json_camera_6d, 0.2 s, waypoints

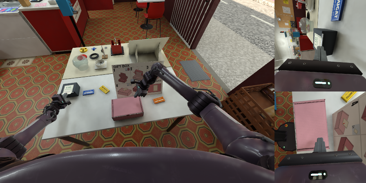R -12 33 770, -42 56 71, -16 -82 55, 0. L -595 26 838, -15 -50 85, 7 85 52, 0. Base. Head 0 55. Camera 795, 0 -57 -82
{"right": {"position": [-0.012, 0.033, 0.770], "rotation": [-0.891, -0.117, -0.439, -0.162, -0.821, 0.547], "gripper": 0.000}, "left": {"position": [-0.595, 0.026, 0.838], "rotation": [0.986, -0.137, 0.097, 0.068, 0.852, 0.518], "gripper": 0.000}, "base": [0.000, 0.000, 0.000], "head": [-0.001, 0.960]}

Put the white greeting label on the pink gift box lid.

{"right": {"position": [-0.012, 0.033, 0.770], "rotation": [-0.891, -0.116, -0.439, -0.162, -0.821, 0.548], "gripper": 0.001}, "left": {"position": [-0.595, 0.027, 0.836], "rotation": [0.986, -0.135, 0.099, 0.067, 0.861, 0.504], "gripper": 0.000}, "base": [0.000, 0.000, 0.000], "head": [-0.003, 0.960]}
